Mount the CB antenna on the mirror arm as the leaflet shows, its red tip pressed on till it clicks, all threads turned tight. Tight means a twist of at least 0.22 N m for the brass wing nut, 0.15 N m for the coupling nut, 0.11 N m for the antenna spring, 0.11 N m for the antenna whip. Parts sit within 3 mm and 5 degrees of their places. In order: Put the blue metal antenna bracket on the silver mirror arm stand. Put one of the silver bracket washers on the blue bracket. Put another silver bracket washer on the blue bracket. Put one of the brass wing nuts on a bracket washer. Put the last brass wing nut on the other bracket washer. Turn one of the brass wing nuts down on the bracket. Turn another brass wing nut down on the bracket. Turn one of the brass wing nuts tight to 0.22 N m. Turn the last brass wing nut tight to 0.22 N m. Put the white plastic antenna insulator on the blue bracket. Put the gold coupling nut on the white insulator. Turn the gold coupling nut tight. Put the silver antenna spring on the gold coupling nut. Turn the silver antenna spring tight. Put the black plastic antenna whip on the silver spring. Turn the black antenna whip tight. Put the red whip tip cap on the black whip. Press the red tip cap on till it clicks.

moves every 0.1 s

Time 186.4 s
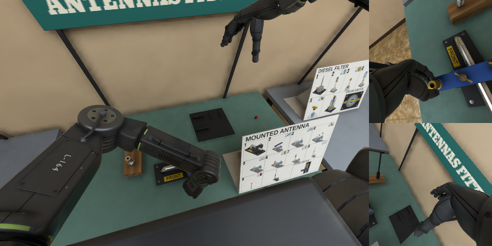C555 R536548339499600500438500578081t513490603i518589604m503590605r489590602l476588586e612527286 L511648281534591524575459552020t512479605i519447605m505447605r491464547l482465543e449574296 E486555

Lt500501500i500498500m500497500
Lt501502500i500497500m500497500
Lt501503499i500494500m500495500r500501503l500500502
Lt501502499i500495500l500501502
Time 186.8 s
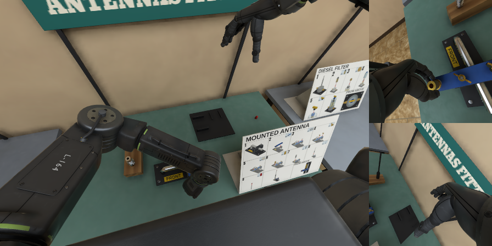C555 R536548339499600500438500578081t513490603i518589604m503590605r489590602l476588586e612527285 L511648281534591525575458552025t513481604i519443605m505444605r491464547l482465543e449574296 E486555

Lt500501500m500497501r500501506l501502505
Lm500498501r500501504l500501503
L500500498500487500500t500499501r500500503
L501500497500465500500i501500501r500500502l500500501
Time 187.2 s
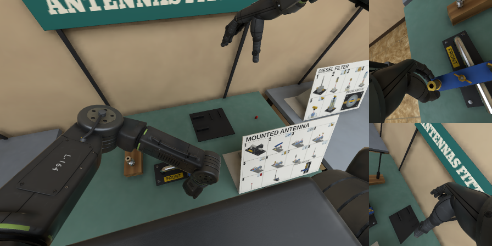C555 R536548339499600500438500578081t513490603i518589604m503590605r489590602l476588586e612527285 L511648281533591526573458554030t513482604i519440605m505440605r491466553l482467547e449575296 E486555

L502500496500444499500l501500501
L503500496500431499500r500500502e487527489
L504500497500427499500l500500501e485529487
L504499498500426500500l500500501e486528486
